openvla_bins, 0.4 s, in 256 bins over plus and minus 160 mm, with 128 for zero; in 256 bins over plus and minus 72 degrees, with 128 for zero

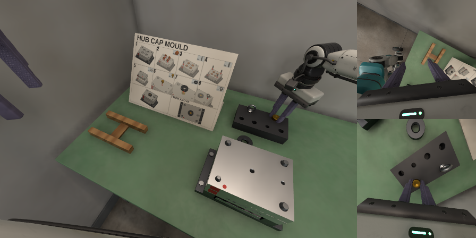R 396 -9 623, 1 64 77, -41 -70 58, 27. L -297 -44 293, 0 63 77, -17 -76 63, 77. Base. Head 7 50. Camera 527, 0 -64 -77

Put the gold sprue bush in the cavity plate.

128 117 115 128 128 128 1 128 128 128 128 128 128 153 128 128 128 128 128
